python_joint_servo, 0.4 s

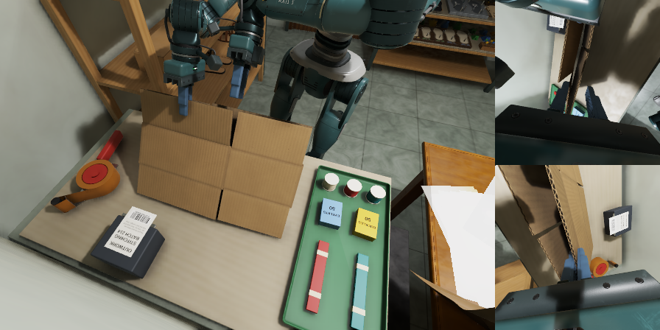R joints 62 11 -47 81 41 -96 -67, 596 -47 255, 39 14 -91, 84 36 41, 3. L joints 99 12 -99 105 61 -99 26, 486 34 286, 58 27 -77, -70 -31 -64, 32. Torso joints 471. Base. Camera 833 408 682, -42 -41 -81, -69 72 -1
right.servo_j([1.089, 0.192, -0.818, 1.413, 0.719, -1.674, -1.162])
right.gripper.move(0.003)
left.servo_j([1.733, 0.215, -1.735, 1.840, 1.069, -1.727, 0.458])
left.gripper.move(0.032)
torso.move(0.471)
base.move(0.000, 0.000, 0.000)

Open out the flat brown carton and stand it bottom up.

right.servo_j([1.088, 0.193, -0.815, 1.415, 0.721, -1.673, -1.161])
right.gripper.move(0.000)
left.servo_j([1.680, 0.219, -1.791, 1.743, 1.006, -1.627, 0.408])
